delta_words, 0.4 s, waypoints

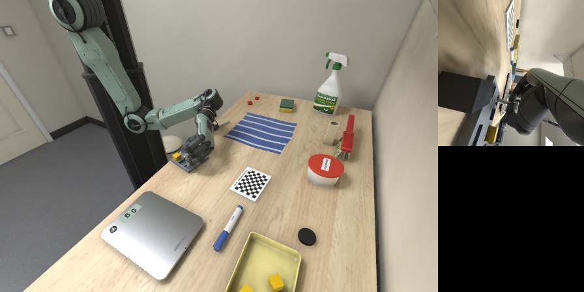R -135 441 506, -72 48 -50, 51 -12 -85, 0, tips 22 41 129, 25 65 132, 8 54 76, -14 51 68. Camera 491, -3 61 79, 100 5 0

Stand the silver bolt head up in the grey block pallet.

R near 1 tipaway 0 open 5t500494500i499505500m500501500r500499500
